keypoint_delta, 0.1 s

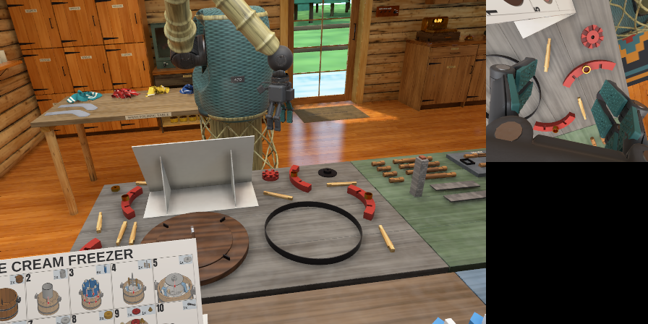R 117 419 1207, 0 100 1, 54 -1 84, 86. Base. Camera 696, -2 43 90, 100 5 0

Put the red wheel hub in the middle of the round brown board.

R491559527526500487473500511 B500500500
